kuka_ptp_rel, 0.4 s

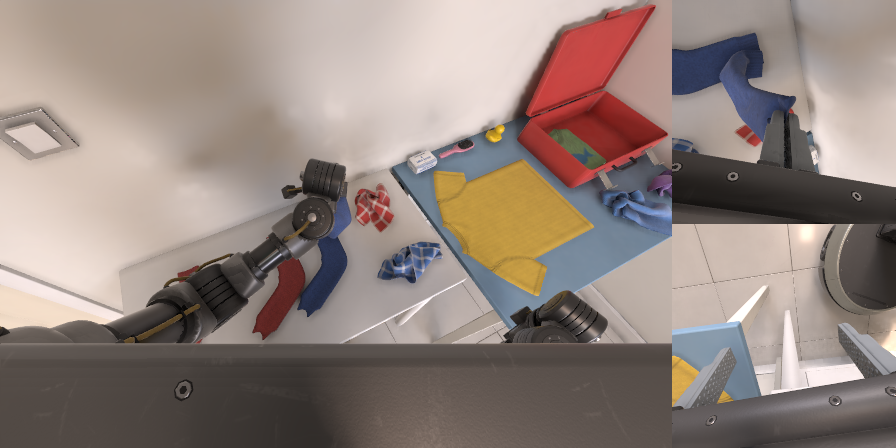R joints -15 -8 36 117 12 -101 -79, 235 -421 862, 0 0 -100, -51 86 0, 110. L joints 28 -2 -51 89 38 -88 99, 572 16 982, 49 -3 -87, 87 -8 49, 3. Torso joints 930. Base. Head 0 60. Camera 117 0 1609, 50 0 -87, 0 -100 0

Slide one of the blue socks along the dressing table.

R: PTP_REL {A1 -0.03, A2 -0.05, A3 0.04, A4 0.06, A5 0.01, A6 0.01, A7 -0.06}
L: PTP_REL {A1 -4.48, A2 -1.31, A3 3.53, A4 -1.23, A5 -1.96, A6 -0.79, A7 -3.07}
L: GRIP(0.0)
